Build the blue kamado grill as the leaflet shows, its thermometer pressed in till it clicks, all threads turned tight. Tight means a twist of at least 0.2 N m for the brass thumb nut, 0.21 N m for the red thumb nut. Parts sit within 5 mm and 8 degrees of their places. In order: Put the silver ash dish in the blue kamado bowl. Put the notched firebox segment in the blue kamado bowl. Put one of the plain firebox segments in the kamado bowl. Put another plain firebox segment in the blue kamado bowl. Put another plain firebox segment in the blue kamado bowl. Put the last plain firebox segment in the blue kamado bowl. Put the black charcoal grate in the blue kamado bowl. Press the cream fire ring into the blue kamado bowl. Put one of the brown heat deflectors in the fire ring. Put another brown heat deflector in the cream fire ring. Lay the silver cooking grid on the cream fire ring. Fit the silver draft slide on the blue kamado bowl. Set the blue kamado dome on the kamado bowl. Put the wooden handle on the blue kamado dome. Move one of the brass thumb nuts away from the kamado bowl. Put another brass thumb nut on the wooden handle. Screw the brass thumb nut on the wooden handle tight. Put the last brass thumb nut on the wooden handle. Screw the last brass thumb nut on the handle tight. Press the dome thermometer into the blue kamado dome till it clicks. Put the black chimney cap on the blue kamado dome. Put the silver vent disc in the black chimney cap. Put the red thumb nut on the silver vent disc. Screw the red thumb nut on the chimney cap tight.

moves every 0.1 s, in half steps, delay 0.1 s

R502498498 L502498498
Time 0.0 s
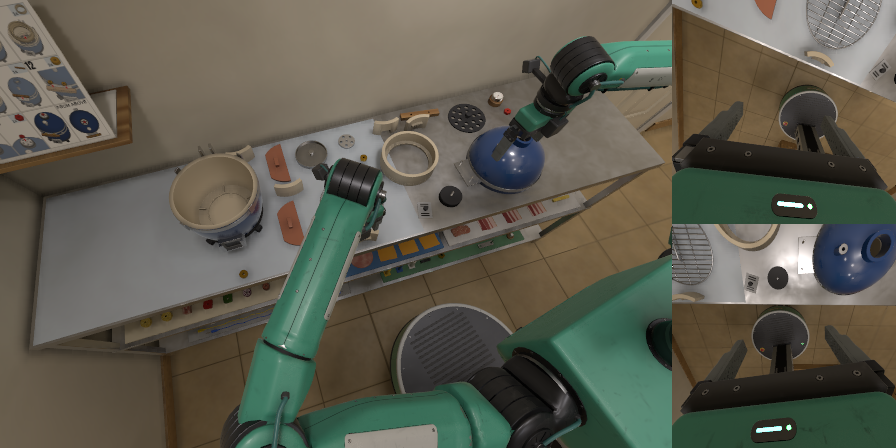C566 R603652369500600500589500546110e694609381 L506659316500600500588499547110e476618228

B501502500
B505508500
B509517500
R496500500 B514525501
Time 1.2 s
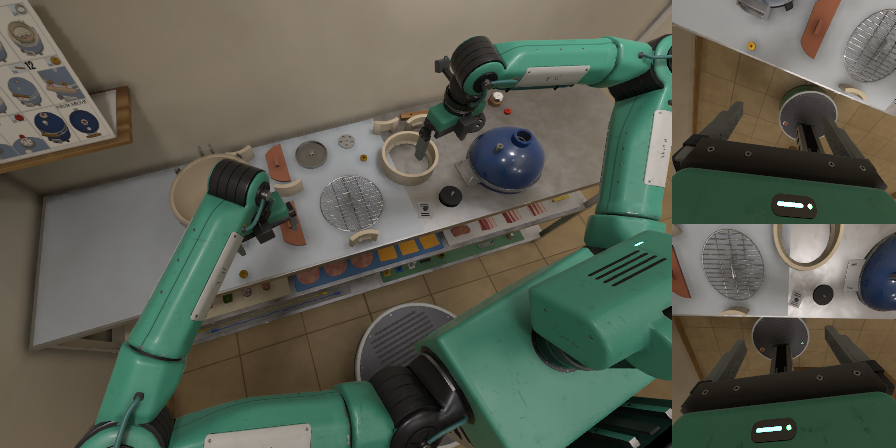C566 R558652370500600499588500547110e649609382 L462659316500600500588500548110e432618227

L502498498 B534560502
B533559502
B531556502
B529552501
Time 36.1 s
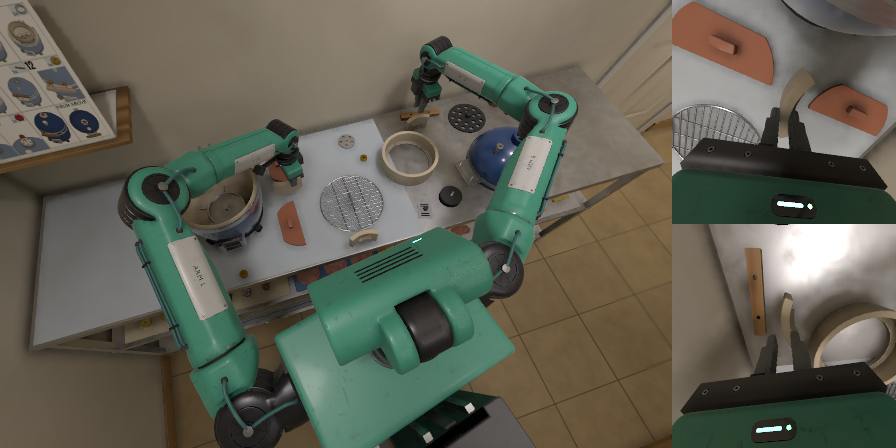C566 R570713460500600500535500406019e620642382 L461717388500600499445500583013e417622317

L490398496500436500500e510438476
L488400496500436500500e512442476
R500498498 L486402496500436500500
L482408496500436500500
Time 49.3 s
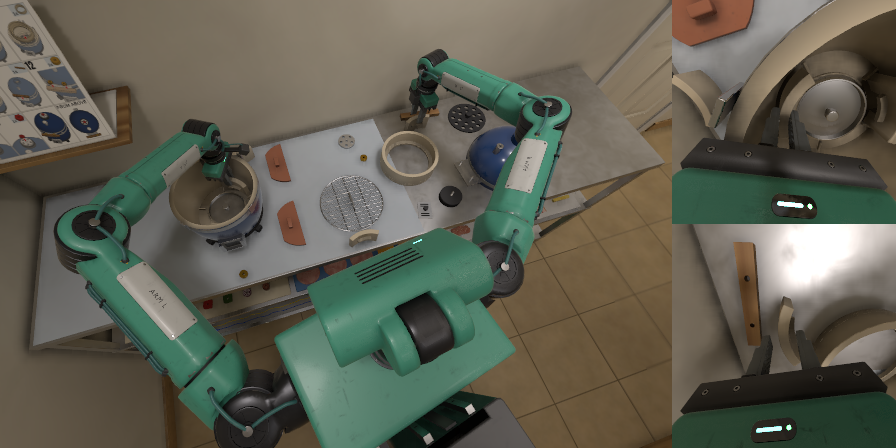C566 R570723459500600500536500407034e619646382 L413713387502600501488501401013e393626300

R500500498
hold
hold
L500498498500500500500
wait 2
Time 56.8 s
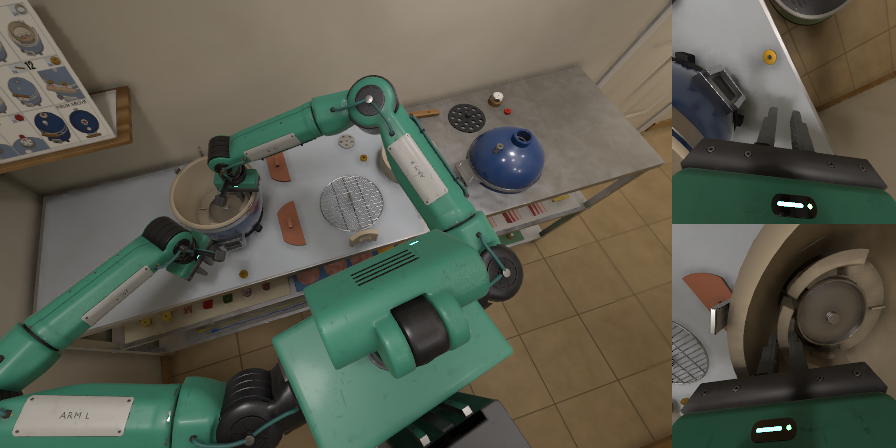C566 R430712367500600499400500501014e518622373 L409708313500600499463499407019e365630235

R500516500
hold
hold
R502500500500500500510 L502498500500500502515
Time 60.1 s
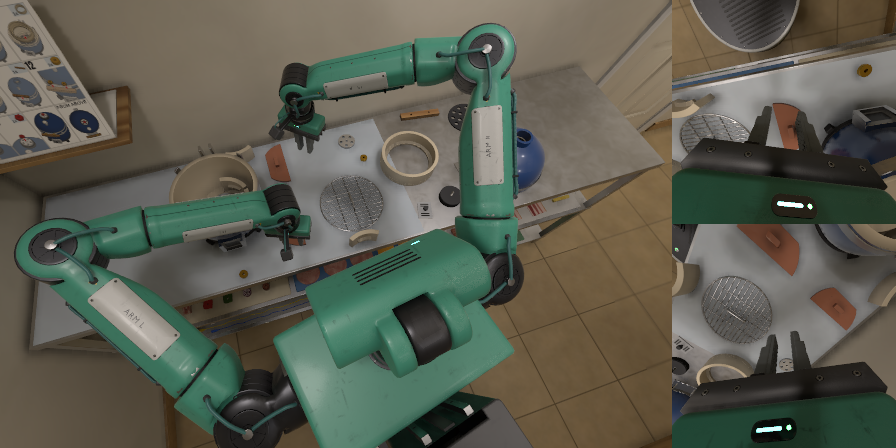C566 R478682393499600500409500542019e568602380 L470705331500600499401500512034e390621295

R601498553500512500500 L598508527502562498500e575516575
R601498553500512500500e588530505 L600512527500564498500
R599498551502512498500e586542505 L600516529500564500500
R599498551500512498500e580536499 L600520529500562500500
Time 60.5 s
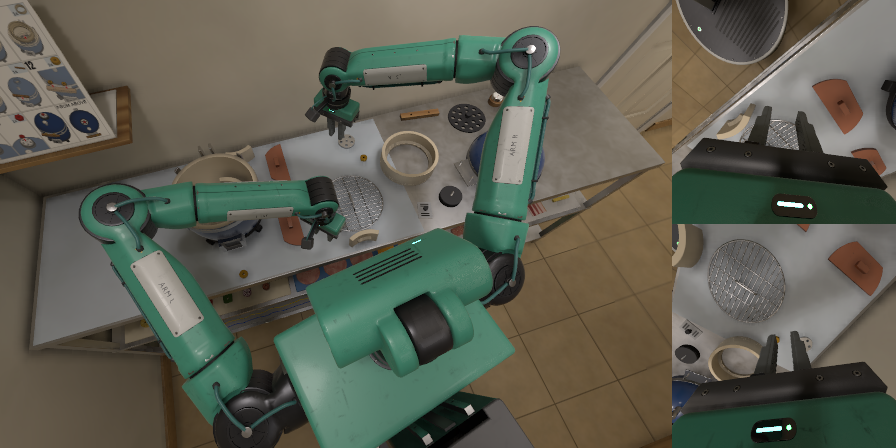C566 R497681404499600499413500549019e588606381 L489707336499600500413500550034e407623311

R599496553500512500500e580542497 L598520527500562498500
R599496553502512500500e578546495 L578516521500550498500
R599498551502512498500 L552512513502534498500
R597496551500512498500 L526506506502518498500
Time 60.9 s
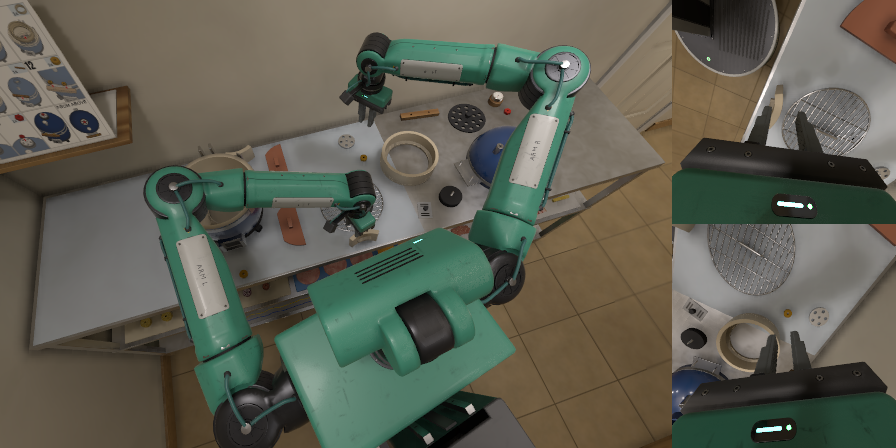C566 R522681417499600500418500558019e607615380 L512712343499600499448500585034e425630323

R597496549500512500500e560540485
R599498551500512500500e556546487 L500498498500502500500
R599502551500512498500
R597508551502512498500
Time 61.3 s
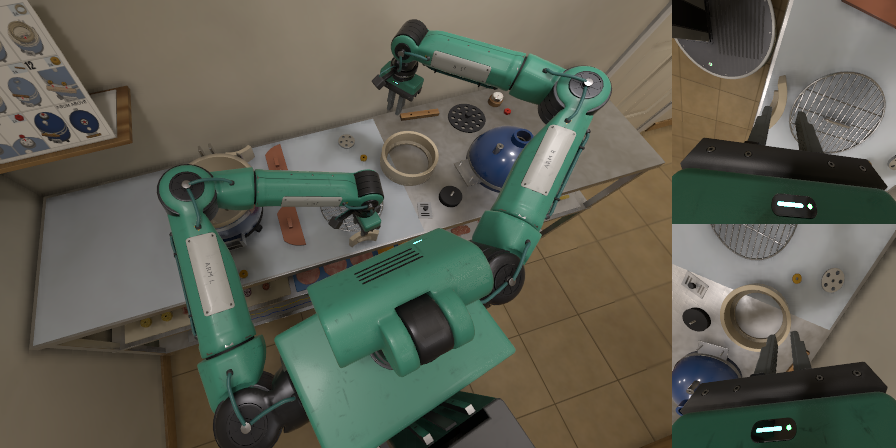C566 R543681428499600500424500565019e621623376 L515713344500600500455500589034e428631325

R595512549502512500500
R593520549500512500500
R591526549500512498500e520522492
R589534547502512498500e518526494
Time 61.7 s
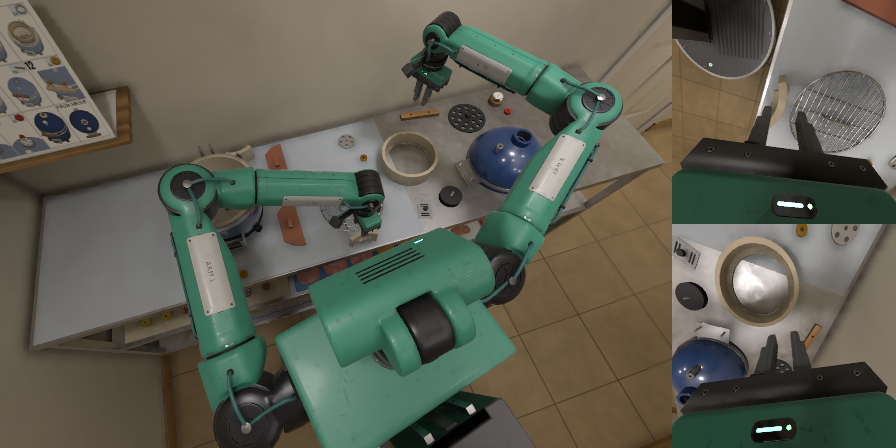C566 R561684438499600500429500570019e629629373 L515713344500600500455500589034e428631325

R589540545502512500500e518536496
R589548545500512500500
R587552545500512500500
R583554545502512498500
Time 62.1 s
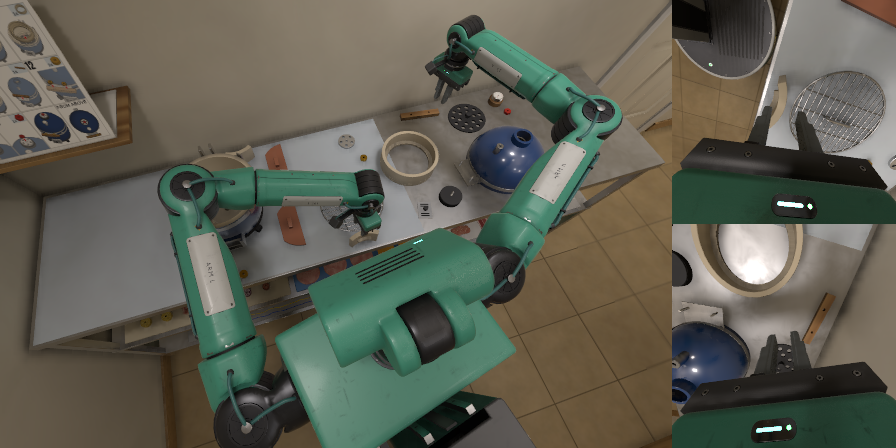C566 R581692449500600499436500576019e633636371 L515713344500600500455500589034e428631325

R583554543502512498500
R585554543502512500500
R585554545502512500500
R585554545502512500500
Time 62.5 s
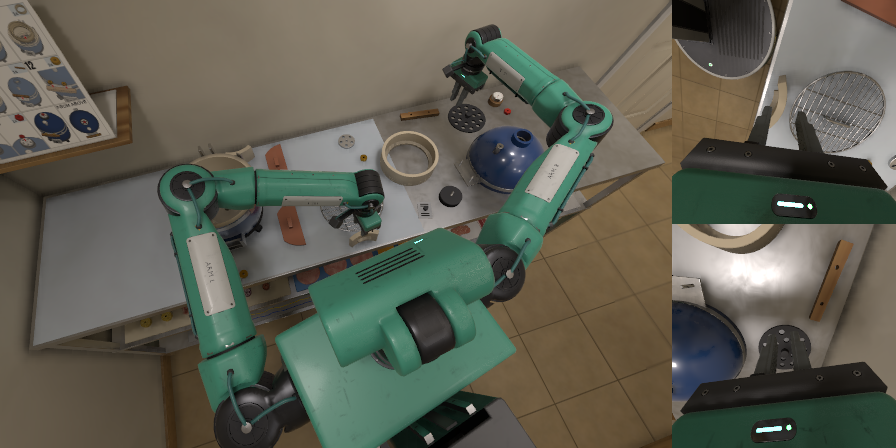C566 R599705459500600499443500582019e633641373 L515713344500600500455500589034e428631325

R583554545502512500500e458520533
R568544535502510498500e456520535
R546528523502506498500
R524512512
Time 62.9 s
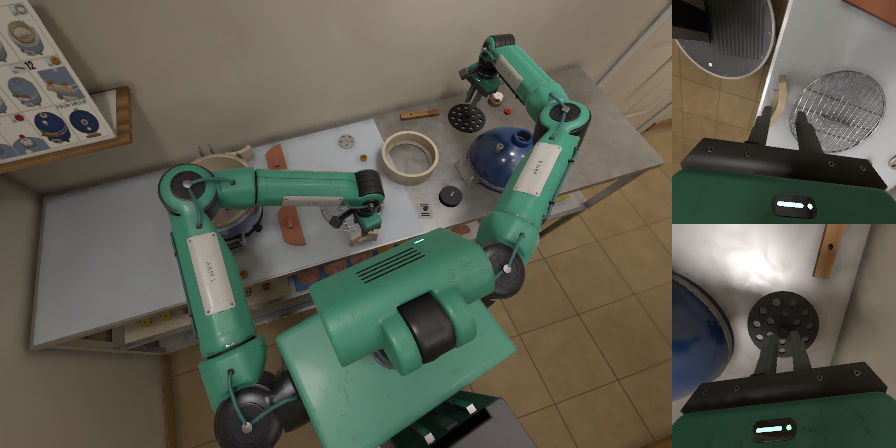C566 R618717469500600500450500587019e626645378 L515713344500600500455500589034e428631325

R508502502
hold
hold
R498496496500502500500
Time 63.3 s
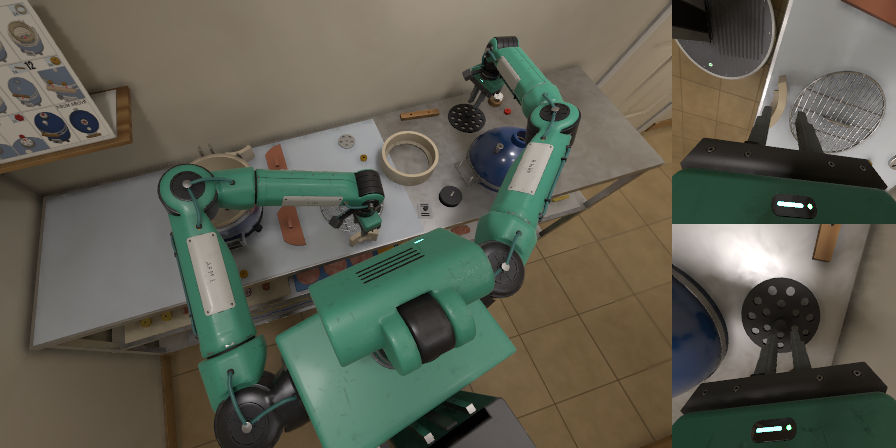C566 R623720472500600500452500588019e624647379 L515713344500600500455500589034e428631325

hold
R498496496500500500500 L498498496
L496498496
L496498496
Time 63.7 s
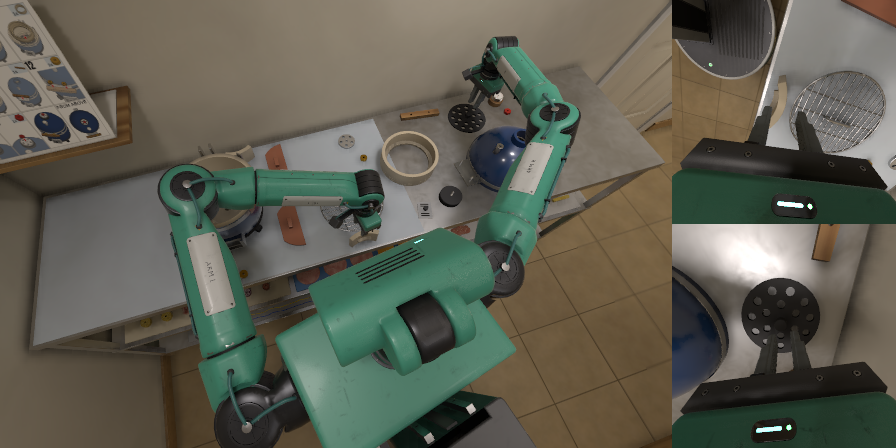C566 R623720472500600500452500588019e624647379 L515713344500600500455500589034e428631325

hold
hold
L500502498
L500516494
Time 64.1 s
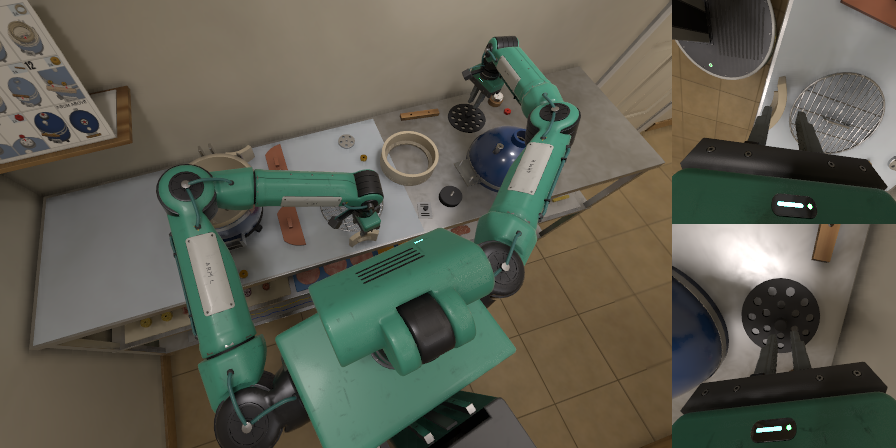C566 R623720472500600500452500588019e624647379 L515713344500600500455500589034e427631325

L498532490
L498544492
L500546494
L500536496
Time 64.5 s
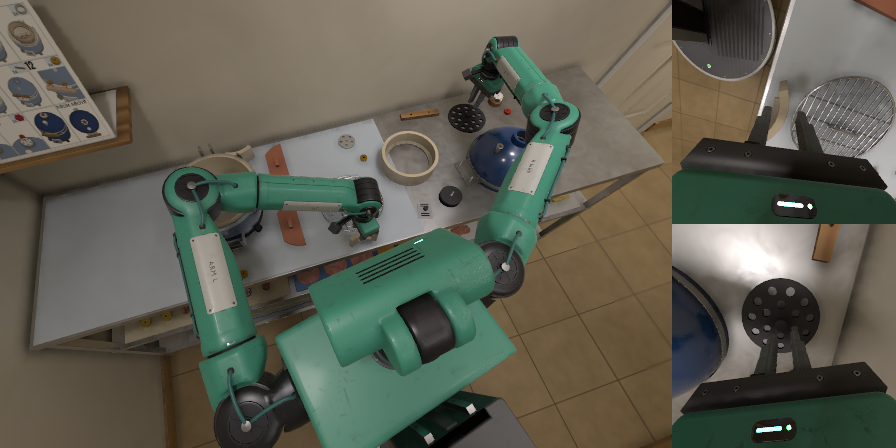C566 R623720472500600500452500588019e624647379 L515720343500600500455500589034e428634325

L500520496
L498508496
L498502498502500500500
hold
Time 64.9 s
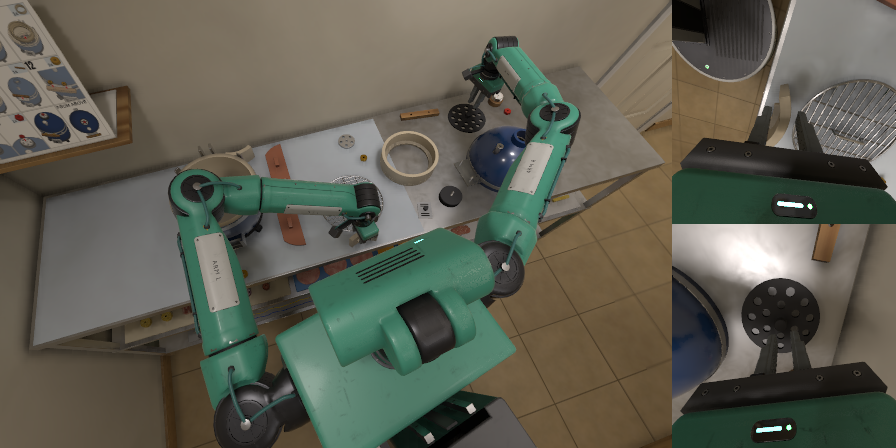C566 R623720472500600500452500588019e624647379 L515724343500600500455500589034e428638326

hold
L500498496500500500466
hold
hold
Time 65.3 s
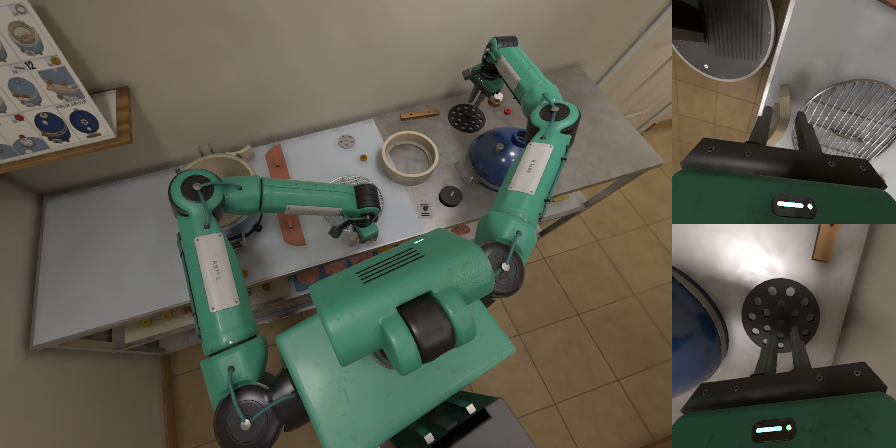C566 R623720472500600500452500588019e624647379 L515724343500600500455500589022e428638326

hold
L498494498
L496482498500498500500
L490464500500494500500
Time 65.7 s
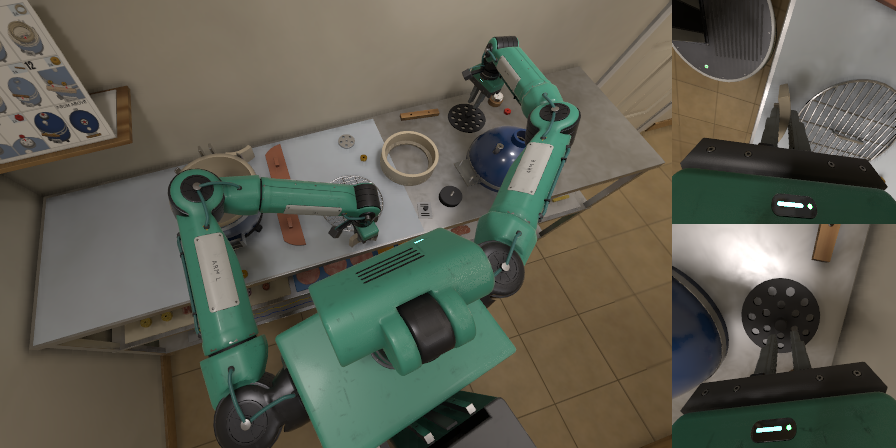C566 R623720472500600500452500588019e624647379 L515724343500600500455500589013e428637326

L472438500500482500500
L454416501500470500500
L444406503500464500500
L442404501500462500500
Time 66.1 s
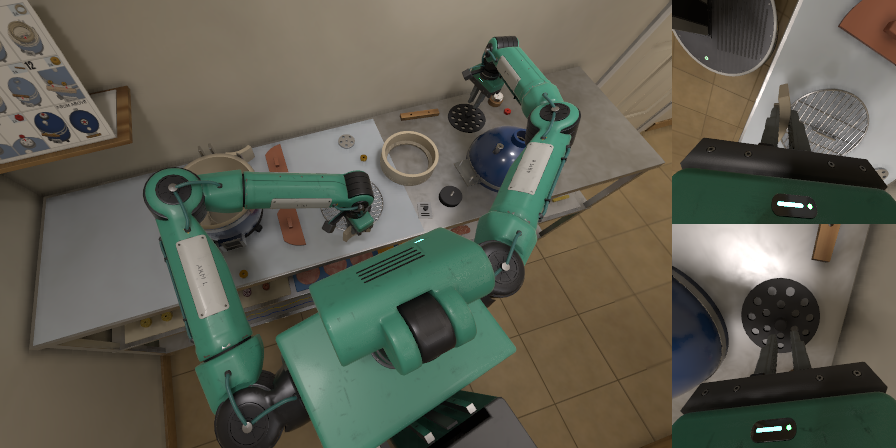C566 R623720472500600500452500588019e624647379 L508710344500600500441500581013e422630322

L444404501500462500500e453444455
L444406503500462500500e457444453
L444408503500462500500
L442410503500462500500
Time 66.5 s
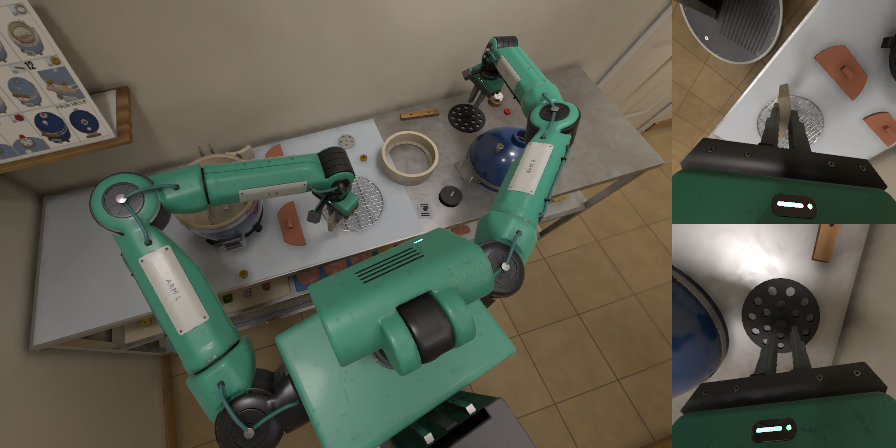C566 R623720472500600500452500588019e624647379 L497692345500600500423500564013e411618312

L438416503500462500500
L434424503500464500500
L428436503500464500500
L422444503500462500500
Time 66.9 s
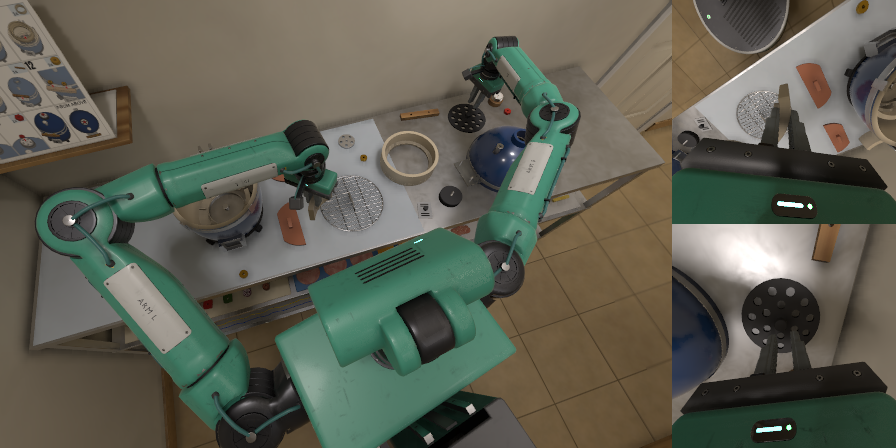C566 R623720472500600500452500588019e624647379 L482673346500600500407500537013e402610301

L414456503500462500500
L406466505500462502500e459490445
L400480505500462502500e461496447
L398490505500462500500e459506449
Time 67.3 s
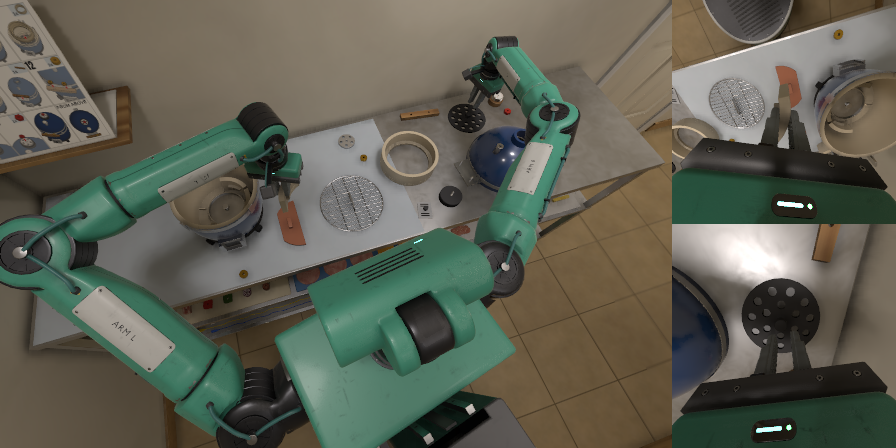C566 R623720472500600500452500588019e624647379 L463665348500600500400500509013e393607288

L396502505500462500500
L396510505500462502500
L400518505500464502500
L402524505502464500500
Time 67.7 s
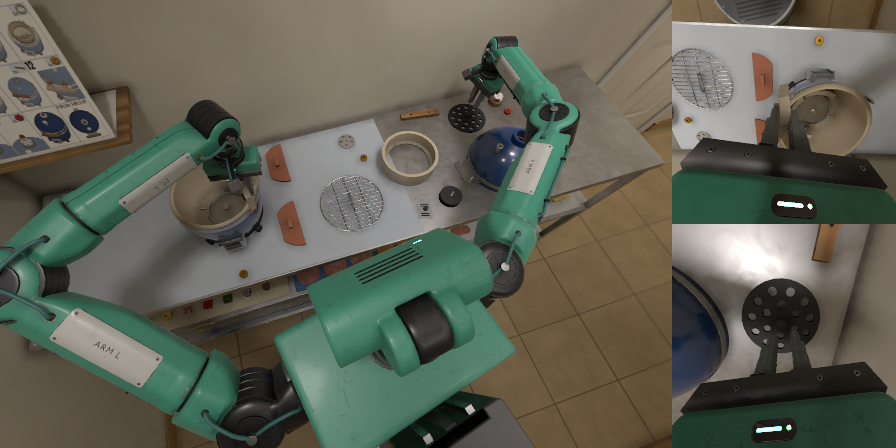C566 R623720472500600500452500588019e624647379 L441666350500600499402500481013e384609277

L404534505502462500500
L404542505500462500500e476524472
L408550505500462502500
L410556505500462502500
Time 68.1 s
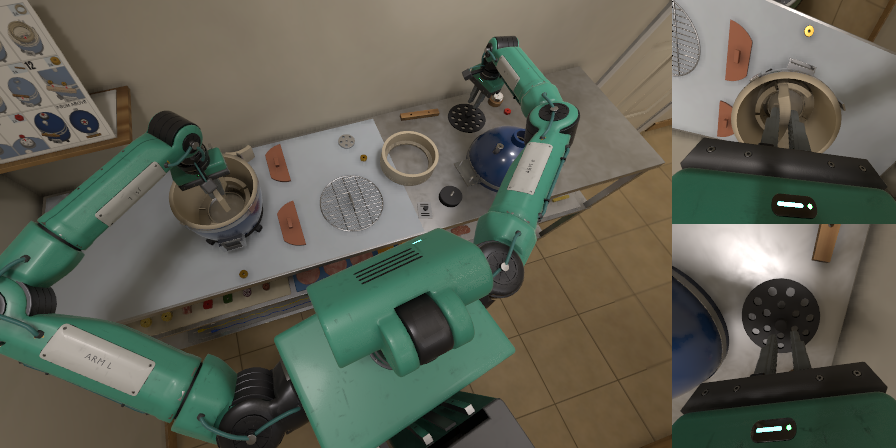C566 R623720472500600500452500588019e624647379 L421674352501600500411500454013e377615269

L412560505500462500500
L416556505502464500500
L438544501502472502500
L462526499500482502500
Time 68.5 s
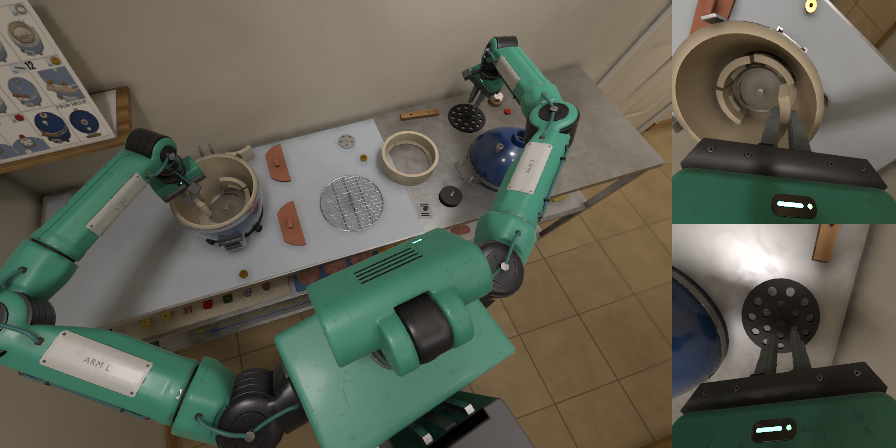C566 R622720472500600500452500588019e624647379 L402687354500600500427500432013e373622265

L482510500
hold
hold
hold
L496510494502500498500
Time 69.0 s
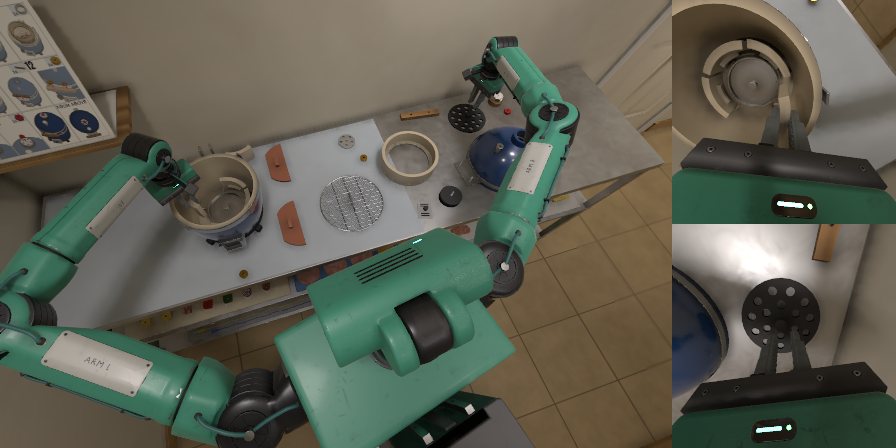C566 R623720472500600500452500588019e624647379 L399689354500600500431500428013e372624264

L492526492
L486542490502502498500e494518498
L486550492502502498500e494520498
L490556494e494526504
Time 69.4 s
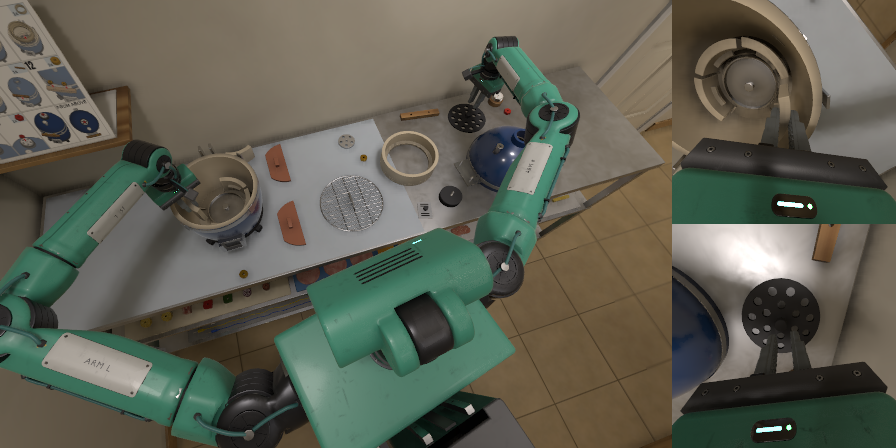C566 R623720472500600500452500588019e624647379 L397695353501600501430501428013e371626263

L496560496e496528510
L500560496e498526514
L502556498e498524512
L502542500e500520514
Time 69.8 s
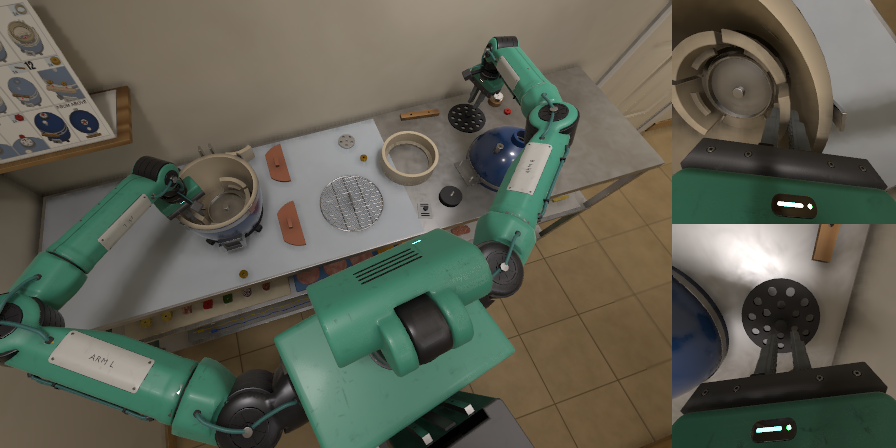C566 R623720472500600500452500588019e624647379 L396706353502600501430502429013e370632264

L502528500e502512514
L502512500
hold
hold
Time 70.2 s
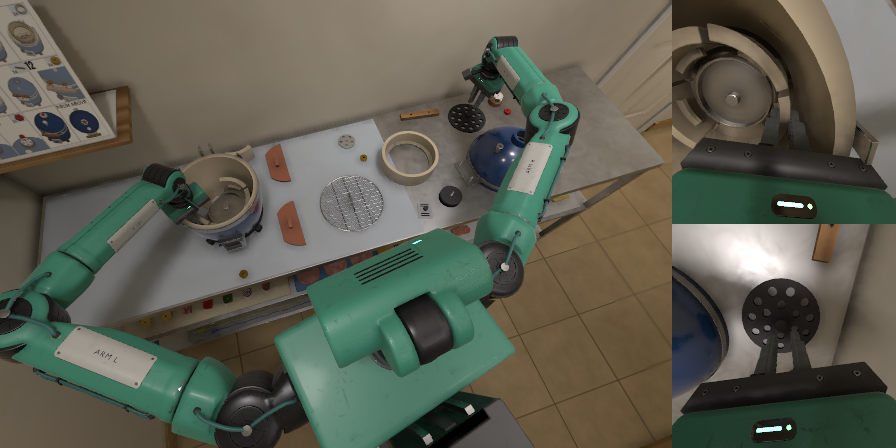C566 R623720471500600500452500588019e624647379 L397714353501600501430502429013e370634266

hold
L498498498500500500500
hold
hold
hold
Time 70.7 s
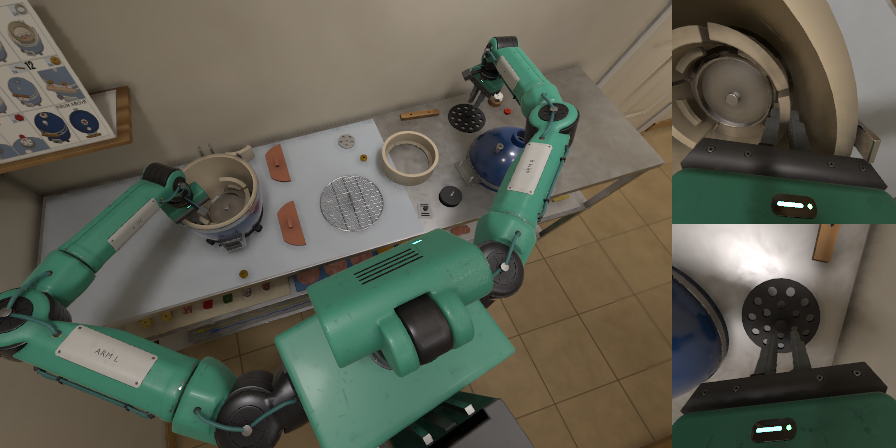C566 R623720472500600500452500588019e624647379 L396714353501600501430501429013e370634266

L500500496500500500510
L500500496500500500506
L500498498
L500488498
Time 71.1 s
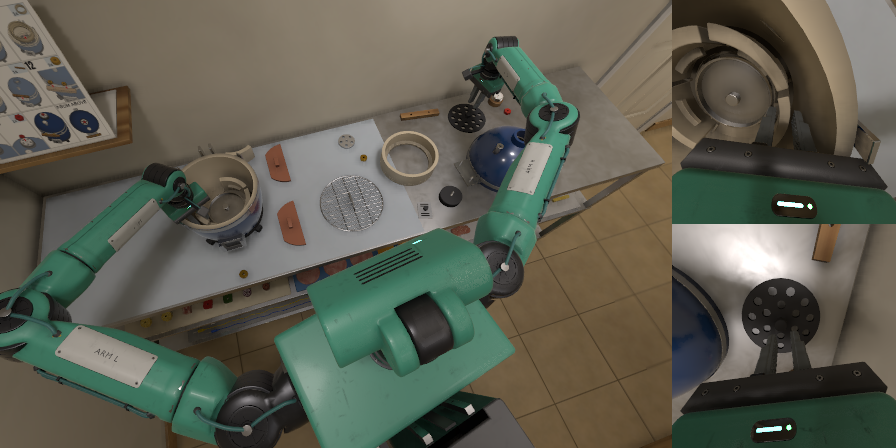C566 R623720472500600500452500588019e624647379 L397714353501600501430501429019e370634266

L502474496
L504464496
L506462498
L508470500
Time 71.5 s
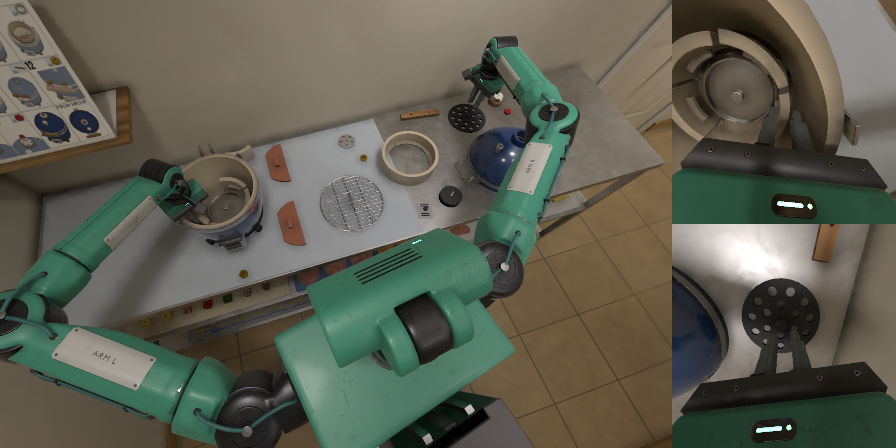C566 R623720472500600500452500588019e624647379 L397710353501600501430501429019e370632265

L510480502
L512490502
L514494504
L516496508502498498500
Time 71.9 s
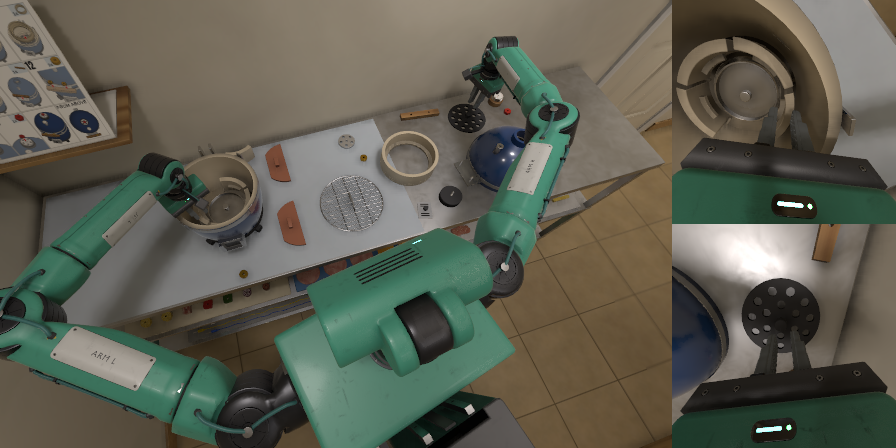C566 R623720472500600500452500588019e624647379 L400705354501600501430501429019e371630266

L520494514504494498500
L526484536508484498500
L531472560512476496500
R500498498 L531462578512472498500e531482558
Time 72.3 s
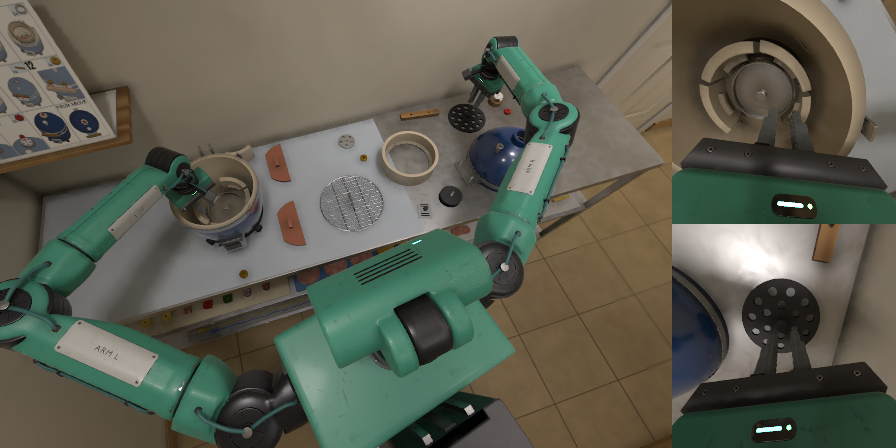C566 R623720471500600500452500588019e624647379 L405703360503600505436505423019e372630269

L531456588510472498500e541478571
L529450594506472498500
L523454596502470498500
L519462598502468498500
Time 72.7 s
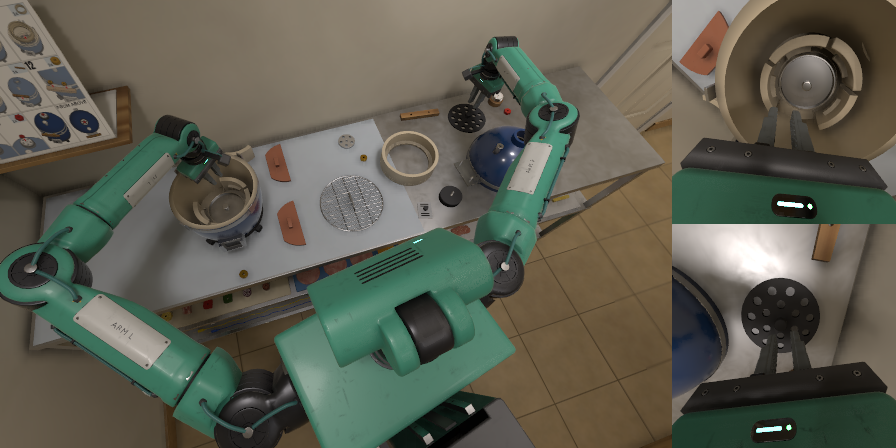C566 R623720472500600500452500588019e624647379 L411693380503599511454511412019e380625283

L517470600504468498500
L515488598504466498500
L513510594502464498500
L503540580502462500500
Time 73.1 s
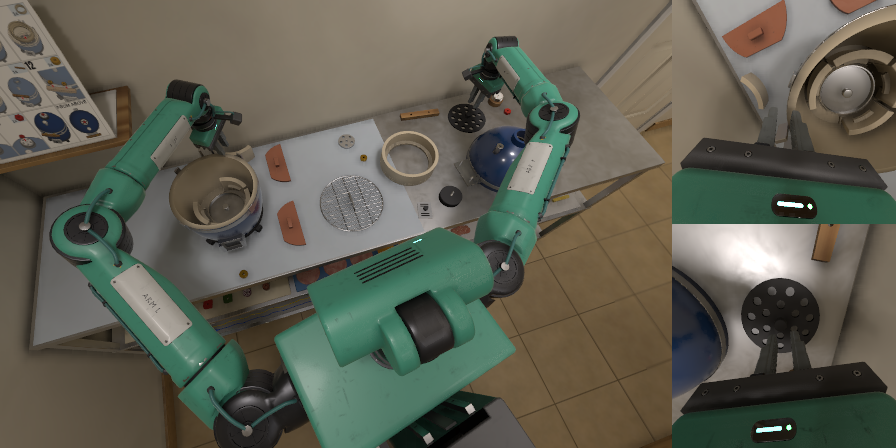C566 R623720472500600500452500588019e624647379 L415689402502599512477512403019e393626301

L493564564500462500500
L487564540500468500500
L488548520500478500500
L490524506
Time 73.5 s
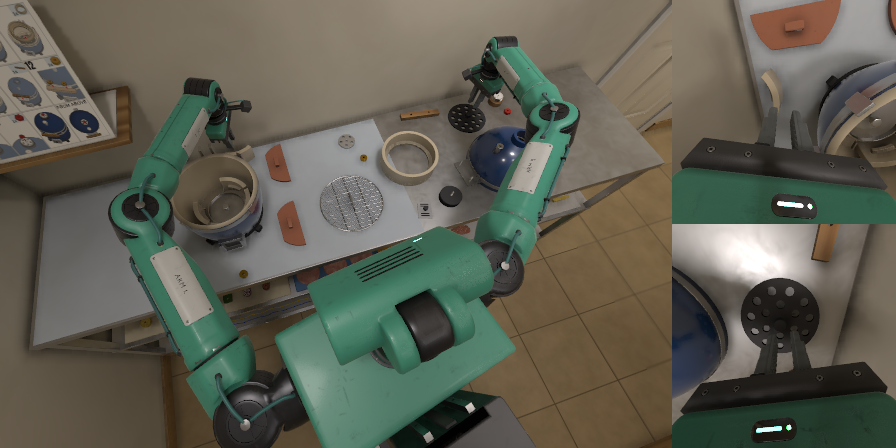C566 R623720472500600500452500588019e624647379 L415699414500599512500512401019e406635314

L496508498502496502500
hold
hold
L498498498
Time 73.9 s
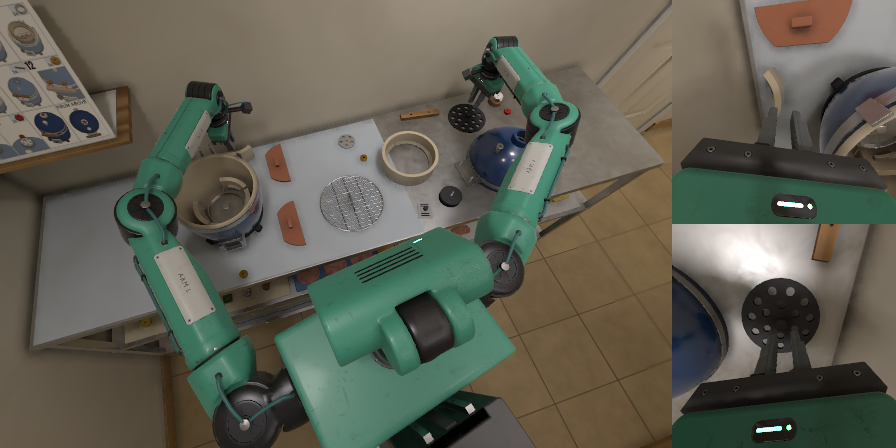C566 R623720472500600500452500588019e624647379 L414703415498599513505513401019e407637315

hold
L498502498500498498515
L492512500500492498500
L486524506500488500500
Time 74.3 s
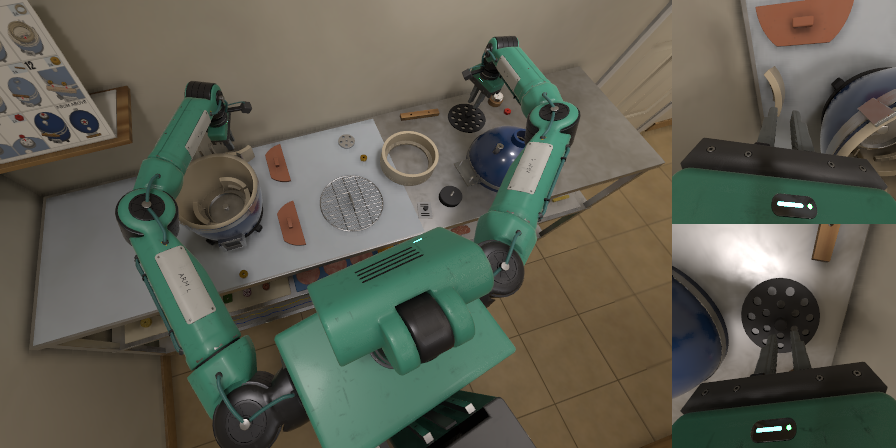C566 R623720472500600500452500588019e624647379 L413703416499599512506512401029e407637315

L484534510500484500500
L488542508500482500500
L490548506500486500500
L492552506500492500500
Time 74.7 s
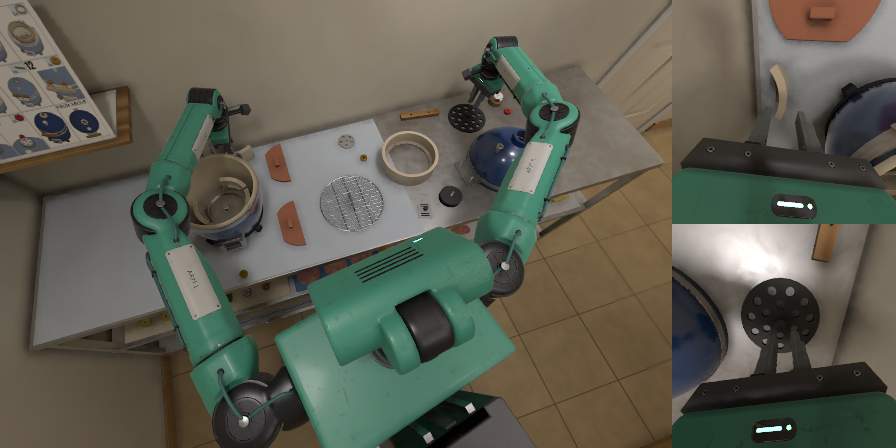C566 R623720472500600500452500588019e624647379 L410711418497599512518512402034e410643318

L494550504
L498544502
L500530498
L500514498
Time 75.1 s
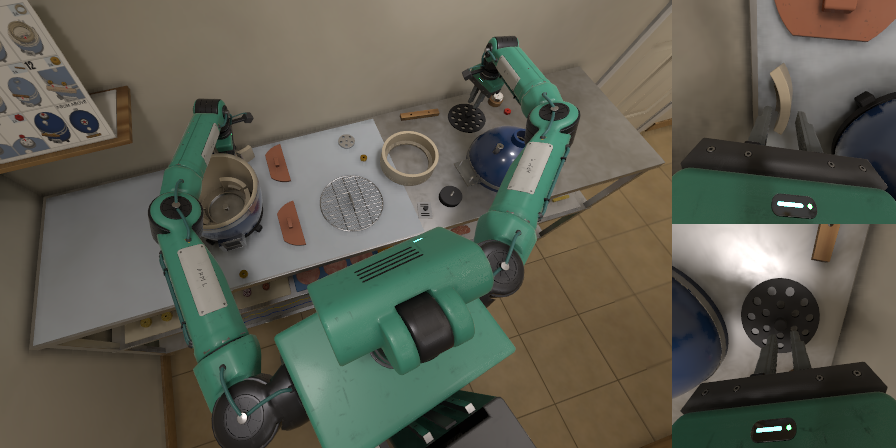C566 R623720472500600500452500588019e624647379 L410722420497599512520512403034e413650321

L498504496
hold
hold
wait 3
L500496494
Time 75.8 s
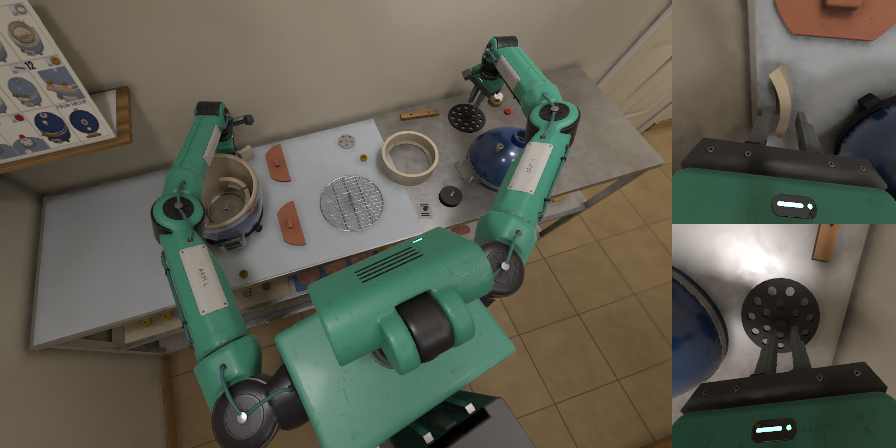C566 R623720472500600500452500588019e624647379 L409723420497599512520512403034e413652321

hold
hold
hold
L500498496500500500466
hold
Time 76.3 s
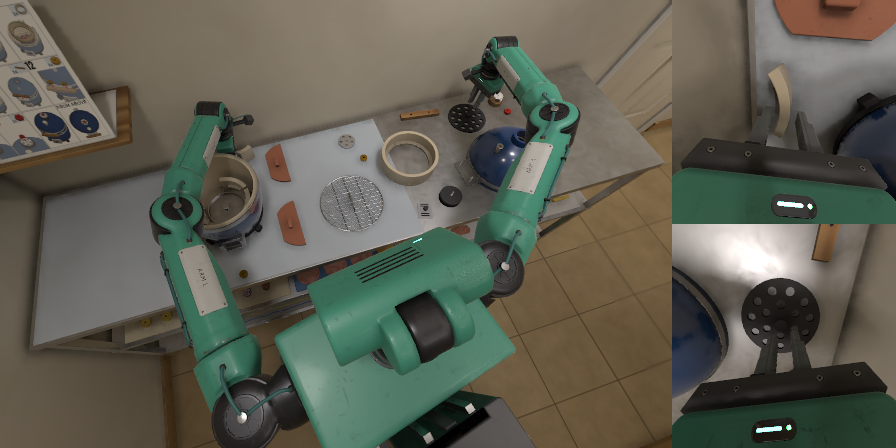C566 R623720472500600500452500588019e624647379 L409723420497599512520512403034e413652321

hold
hold
L500492496
L502478494502502498500
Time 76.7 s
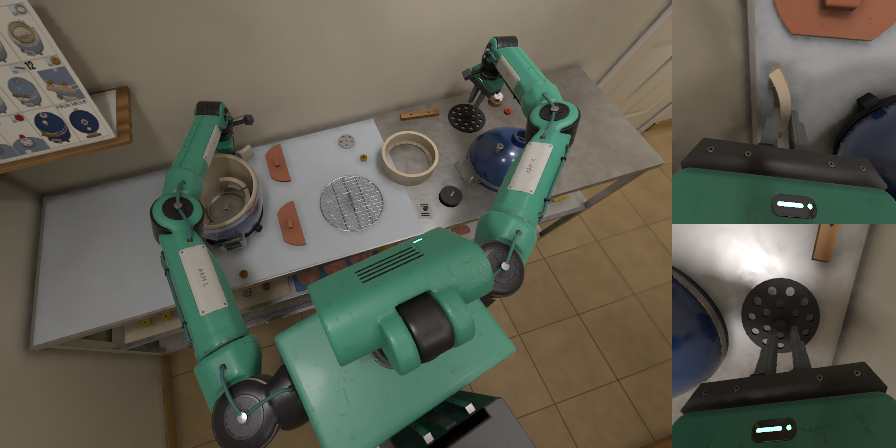C566 R623720472500600500452500588019e624647379 L409723420497599512520512403013e413652321

L510462494502510500500
L524446490500526500500
L540434487500540500500
L548426483502548500500
